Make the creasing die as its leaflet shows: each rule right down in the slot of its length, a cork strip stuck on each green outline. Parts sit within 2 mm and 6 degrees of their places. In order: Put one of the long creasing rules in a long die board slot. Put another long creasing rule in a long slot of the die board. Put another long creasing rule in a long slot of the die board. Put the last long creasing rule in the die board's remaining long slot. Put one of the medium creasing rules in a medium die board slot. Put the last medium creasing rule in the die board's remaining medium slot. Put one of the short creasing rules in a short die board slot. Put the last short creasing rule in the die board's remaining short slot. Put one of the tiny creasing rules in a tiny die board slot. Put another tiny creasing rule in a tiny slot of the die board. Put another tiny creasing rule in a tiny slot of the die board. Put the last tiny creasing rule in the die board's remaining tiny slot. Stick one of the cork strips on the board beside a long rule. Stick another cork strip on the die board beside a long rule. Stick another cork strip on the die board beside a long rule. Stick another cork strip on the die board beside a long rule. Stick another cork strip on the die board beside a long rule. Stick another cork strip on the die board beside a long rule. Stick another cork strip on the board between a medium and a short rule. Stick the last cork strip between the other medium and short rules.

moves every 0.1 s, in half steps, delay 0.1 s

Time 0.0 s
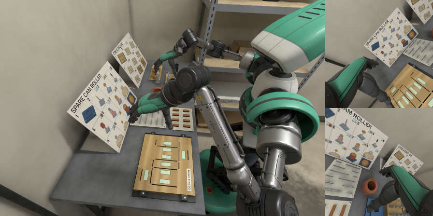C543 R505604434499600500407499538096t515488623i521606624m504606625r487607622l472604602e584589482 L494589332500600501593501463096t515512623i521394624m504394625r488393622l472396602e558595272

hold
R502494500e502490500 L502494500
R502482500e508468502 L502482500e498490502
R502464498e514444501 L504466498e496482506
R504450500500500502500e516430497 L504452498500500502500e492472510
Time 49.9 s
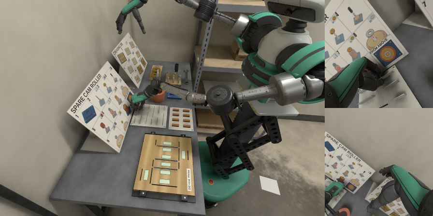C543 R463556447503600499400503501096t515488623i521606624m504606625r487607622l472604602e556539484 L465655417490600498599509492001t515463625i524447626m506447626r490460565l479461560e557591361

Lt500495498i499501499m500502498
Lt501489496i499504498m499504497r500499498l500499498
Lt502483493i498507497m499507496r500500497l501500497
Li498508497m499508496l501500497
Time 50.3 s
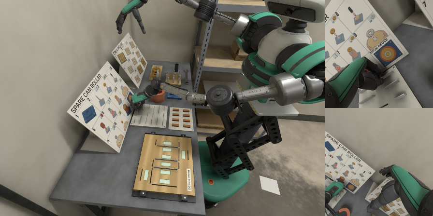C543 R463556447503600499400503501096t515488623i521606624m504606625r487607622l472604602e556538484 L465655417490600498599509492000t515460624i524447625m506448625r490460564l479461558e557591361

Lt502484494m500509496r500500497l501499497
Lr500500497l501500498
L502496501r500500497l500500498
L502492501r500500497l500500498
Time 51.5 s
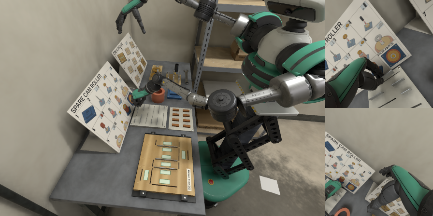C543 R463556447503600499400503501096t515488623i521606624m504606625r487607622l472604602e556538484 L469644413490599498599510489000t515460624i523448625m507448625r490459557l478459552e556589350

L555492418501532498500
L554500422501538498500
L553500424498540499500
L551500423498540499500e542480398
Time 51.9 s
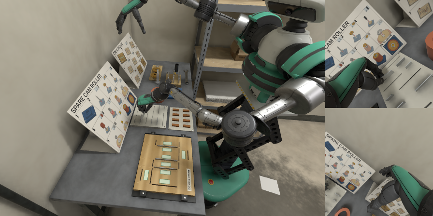C543 R463556447503600499400503501096t515488623i521606624m504606625r487607622l472604602e556538484 L479643397489599500594511468000t515460624i523448625m507448625r490458556l478459551e561591326

L548500422500538500500e543472405
L543500418501538498500
L541500417501540498500
L535500415500540500500
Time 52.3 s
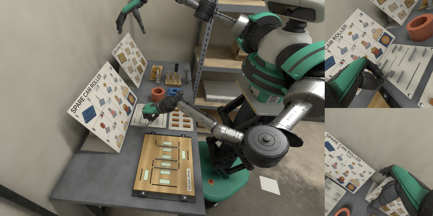C543 R463556447503600499400503501096t515488623i521606624m504606625r487607622l472604602e556538484 L488643382489599502582511444000t515460624i523448625m507448625r490458556l478459551e570586307

L531502414500540500500
L525500413500538500500
L521498412500538500500
L518500410500538500500
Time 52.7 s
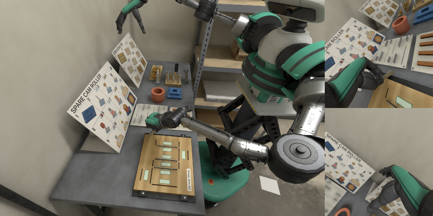C543 R463556447503600499400503501096t515488623i521606624m504606625r487607622l472604602e556538484 L495643365489599505564511424000t515460624i523448625m507448625r490458556l478459551e579580295

L517500408500540500500
L514500409500540500500
L516500410500540500500
L514500409500540500500
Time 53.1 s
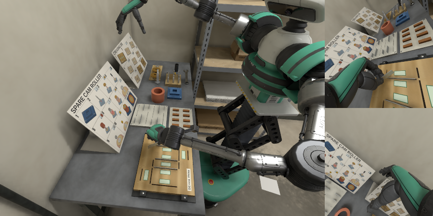C543 R463556447503600499400503501096t515488623i521606624m504606625r487607622l472604602e556538484 L498643347490599507541511410000t515460624i523448625m507448625r490458556l478459551e585579290

L515498411500538500500
L515498411500538500500
L515500411498538499500e486496508
L514500409498538499500e479494511
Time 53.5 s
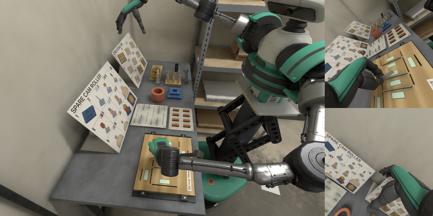C543 R463556447503600499400503501096t515488623i521606624m504606625r487607622l472604602e556538484 L501642332491599509519511402000t515460624i523448625m507448625r490458556l478459551e586579290

L515500407498534499500
L516506414498528499500
L513514428498518499500
L509522450498510499500
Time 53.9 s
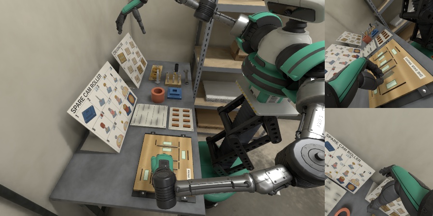C543 R463556447503600499400503501096t515488623i521606624m504606625r487607622l472604602e556539484 L504643314493599511496511401000t515460624i523448625m507448625r490458556l478459551e583579292

L506528472
L502526490
L501520498
L500512500
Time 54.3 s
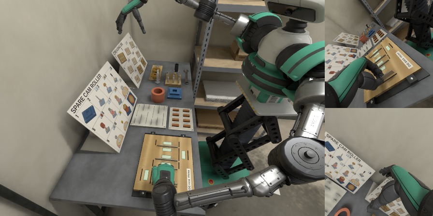C543 R463556447503600499400503501096t515488623i521606624m504606625r487607622l472604602e556538484 L505648307494599511491510401000t515460624i523448625m507448625r490458556l478459551e580581294

Lm498509495r500499500
hold
L500500500
hold
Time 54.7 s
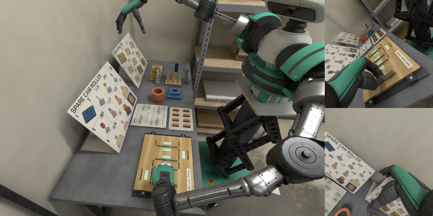C543 R463556447503600499400503501096t515488623i521606624m504606625r487607622l472604602e556538484 L506650307494599510491510401000t515460624i523448625m506449625r490457556l478458551e580581295

hold
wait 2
L502502501498506499500
L501504503494512498500
L501504503
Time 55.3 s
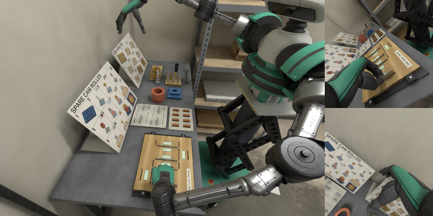C543 R463556447503600499400503501096t515488623i521606624m504606625r487607622l472604602e556538484 L506650307494599510489509401000t515460624i523448625m506449625r490457556l478458551e579581295

L501504503
L502504501
L501504503
L502506501
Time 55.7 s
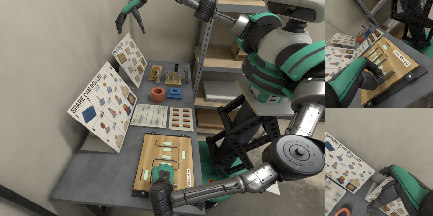C543 R463556447503600499400503501096t515488623i521606624m504606625r487607622l472604602e556538484 L506651308495600508486508401000t515460624i523448625m506449625r490457556l478458551e578582296

L502506501
L500506500
L500504500499500497500
hold
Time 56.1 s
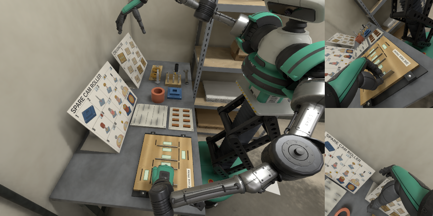C543 R463556447503600499400503501096t515488623i521606624m504606625r487607622l472604602e556538484 L506652308495600508486508401000t515460624i523448625m506449625r490457556l478458551e578582297

hold
hold
L500502500499500497500
L500506500500500496500
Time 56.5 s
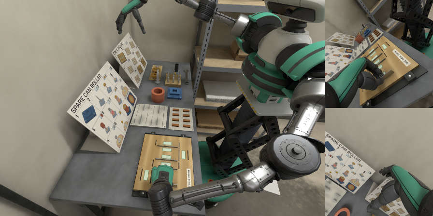C543 R463556447503600499400503501096t515488623i521606624m504606625r487607622l472604602e556538484 L506652308496600508487507401000t515460624i523448625m506449625r490457556l478458551e577582297

L500506500
hold
L500500500t501485494m499508496
hold
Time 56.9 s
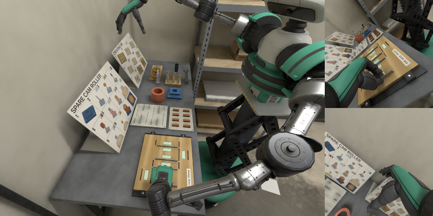C543 R463556447503600499400503501096t515488623i521606624m504606625r487607622l472604602e556539484 L506654308498600508487507401000t515460624i523448625m506449625r490457556l478458551e576583299

hold
Lt501492497i499504498m500504498
Lt501500500i500499500m501500500
Lt500501500m500499500
Lt500501500i500498500m500498500
L500498500t500501500i500498500m500498500
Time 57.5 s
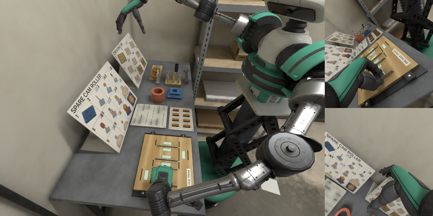C543 R463556447503600499400503501096t515488623i521606624m504606625r487607622l472604602e556538484 L506654308498600508487507401000t515462624i523446625m506447626r490457556l478458551e575583299

L500496500t500502500i500497500m500497500
L499488502t500504500i500494500m500494500r500501502l500501501
L500478504r500502506l501503503
L500464517500498500500r500501505l501502505
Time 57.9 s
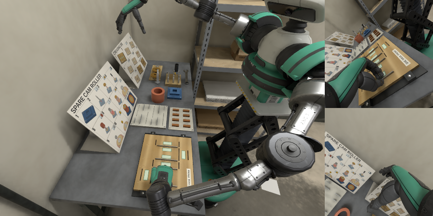C543 R463556447503600499400503501096t515488623i521606624m504606625r487607622l472604602e556538484 L506653308498600508487507401005t515464624i523444625m506445625r490457556l478459551e576582299

L498458533500494500500m501498500r500501503
L496466559500486500500r500500502l500500503e525482473
L495480580500476500500r500500502
L495492590500468500500l500500502
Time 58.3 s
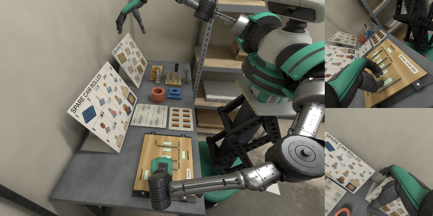C543 R463556447503600499400503501096t515488623i521606624m504606625r487607622l472604602e556538484 L505646312498600507489507401012t515466624i523440625m506440625r490459562l479461556e580580294

L496498588502462501500r500500502
L497500585502460501500l500500502
L496500582502460501500r500500502
L495500584501462503500r500501501
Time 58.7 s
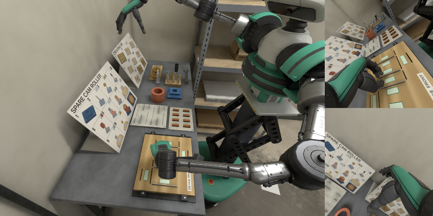C543 R463556447503600499400503501096t515488623i521606624m504606625r487607622l472604602e556538484 L504645329497600506512507401012t515466624i523439625m507439625r490459564l479461559e585579290

L495500584501460503500r500501501e507496494
L495500584502460501500e499492497
L493498583502460501500
L495500584501462503500
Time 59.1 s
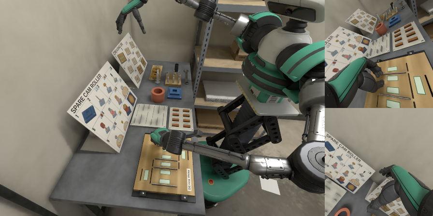C543 R463556447503600499400503501096t515488623i521606624m504606625r487607622l472604602e556538484 L503645348495600505541507409012t515467624i523439625m507439625r490460566l478461560e586578289

L495500584501462503500
L497498585502462501500
L495498584502460501500
L495498584499460502500
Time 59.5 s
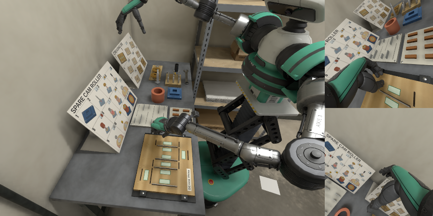C543 R463556447503600499400503501096t515488623i521606624m504606625r487607622l472604602e556538484 L502645364493600504564508423012t515467624i523439625m507439625r490460566l478461560e583579292

L495500584499460502500
L493498583499460502500
L493500583500460500500e460538558
L493498583501460503500e459536566
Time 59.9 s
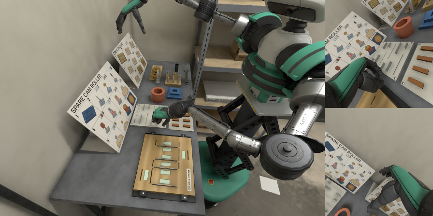C543 R463556447503600500400503501096t515488623i521606624m504606625r487607622l472604602e556538484 L501645381492600502582508443012t515467624i523439625m507439625r490460566l478461560e576585300

L493500583501460503500
L493498583499460502500
L493500583500460500500
L494500588500464500500
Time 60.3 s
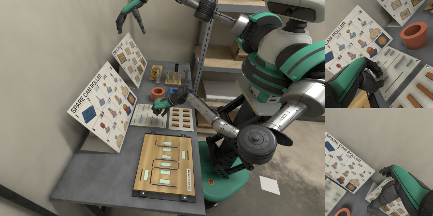C543 R463556447503600500400503501096t515488623i521606624m504606625r487607622l472604602e556538484 L499645396491600501593509464012t515467624i523439625m507439625r490460566l478461560e568593314

L494506588499468502500
L496518576499478502500e478514590
L497530557499486502500
L498534532
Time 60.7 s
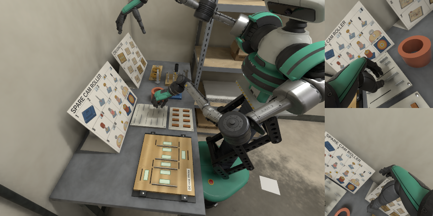C543 R463556447503600499400503501096t515488623i521606624m504606625r487607622l472604602e556538484 L498646415491600499599509489012t515467624i523439625m507439625r490460566l478461560e563598334

L501534513500498500500
L500528500
L501518498
L500510500
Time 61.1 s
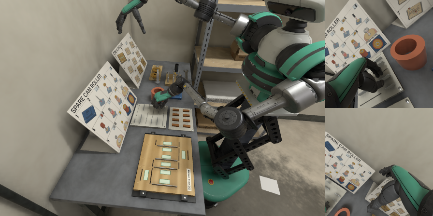C543 R463556447503600499400503501096t515488623i521606624m504606625r487607622l472604602e556538484 L497653419491600498599509492012t515467624i523439625m507439625r490460566l478461560e563600340

hold
hold
hold
hold
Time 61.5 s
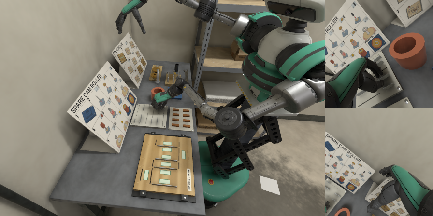C543 R463556447503600499400503501096t515488623i521606624m504606625r487607622l472604602e556538484 L497654419491600498599509492012t515467624i523439625m507439625r490460566l478461560e563600340

L500502500t500495500i500505500m500505500
hold
L499504502t500495500i500505500m500505500
Lt500495500i500505500m500505500
L500500500t500495500i500505500m500505500
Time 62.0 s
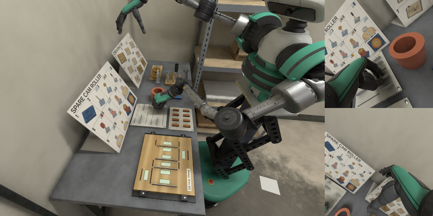C543 R463556447503600499400503501096t515488623i521606624m504606625r487607622l472604602e556538484 L497655419491600499599509492002t515461624i523445626m507445625r490460566l478461560e563600340

Lt500497499i500502499m499501499
Lt501491496i499503498m499503497r500500498l500500498
Lt502484493i498506497m499506496r500500497l501500497
Lt502484493i498507497m500508496
